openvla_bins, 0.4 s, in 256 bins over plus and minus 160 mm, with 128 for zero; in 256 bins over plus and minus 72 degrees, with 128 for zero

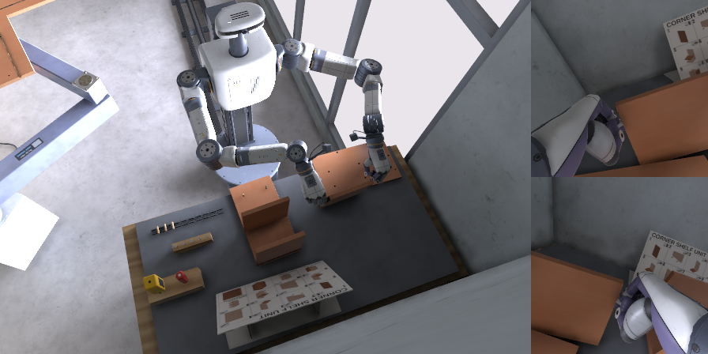R 220 84 1355, 38 53 76, 20 75 -63, 0, tips 21 44 80, 17 51 126, 6 44 75, -10 40 66, -23 38 59. L 399 18 1386, -18 72 67, -47 -66 59, 0, tips 21 -44 80, 17 -52 126, 6 -44 74, -10 -40 66, -22 -39 60. Base. Camera 1412, 0 -43 -90

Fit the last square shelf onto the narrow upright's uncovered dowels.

113 106 101 129 130 131 0 128 128 128 128 127 127 128 128 128 128 128 128 128 128 128 121 103 102 129 126 125 0 128 128 128 128 129 128 128 128 128 128 128 128 128 128 128 128 128 128
